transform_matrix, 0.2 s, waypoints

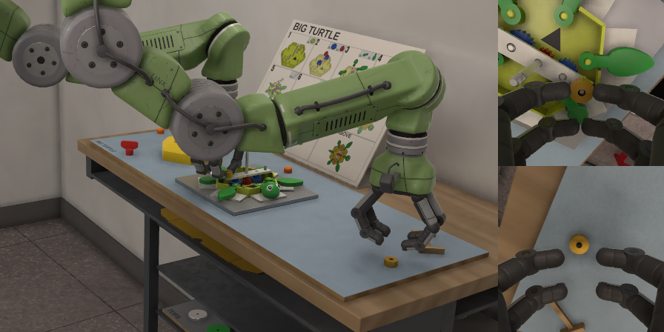R 499 -362 36, 0 0 -100, -49 87 0, 27, tips 18 -21 130, 18 21 131, -18 22 131, -18 -21 131. L 421 19 41, 0 0 -100, -86 -51 0, 17, tips 18 17 131, 18 -16 131, -18 -9 128, -18 8 129. Base. Camera -344 -1142 522, 55 77 -31, 82 -57 5
right matrix: -0.871 -0.492 0.003 0.499 -0.492 0.871 -0.001 -0.362 -0.002 -0.002 -1.000 0.036; gripper: 0.027; thumb: 0.018 -0.021 0.130; index: 0.018 0.021 0.131; middle: -0.018 0.022 0.131; ring: -0.018 -0.021 0.131
left matrix: 0.511 -0.859 0.003 0.421 -0.859 -0.511 0.000 0.019 0.002 -0.003 -1.000 0.041; gripper: 0.017; thumb: 0.018 0.017 0.131; index: 0.018 -0.016 0.131; middle: -0.018 -0.009 0.128; ring: -0.018 0.008 0.129
base: 0.000 0.000 0.000

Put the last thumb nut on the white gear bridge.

right middle: -0.018 0.022 0.130; ring: -0.018 -0.021 0.130
left matrix: 0.812 -0.584 0.002 0.417 -0.584 -0.812 0.002 0.014 0.001 -0.003 -1.000 0.042; gripper: 0.019; thumb: 0.018 0.019 0.131; index: 0.018 -0.017 0.131; middle: -0.018 -0.010 0.127; ring: -0.018 0.009 0.128
